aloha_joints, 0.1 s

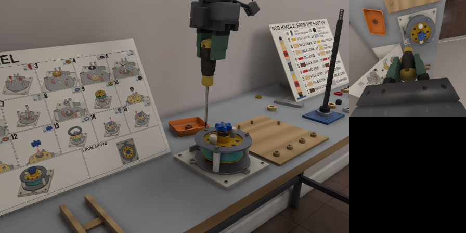R joints -29 27 80 3 71 -58, 507 252 999, 1 6 -100, -100 8 -1, 31. Torso joints 425. Base. Camera 57 778 1119, 68 -63 -36, -68 -73 -1
[-0.498, 0.469, 1.403, 0.045, 1.231, -1.008, 0.33, 0.425, 0.000, 0.000, 0.000]

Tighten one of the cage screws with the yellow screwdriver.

[-0.490, 0.503, 1.349, 0.059, 1.278, -1.530, 0.23, 0.425, 0.000, 0.000, 0.000]
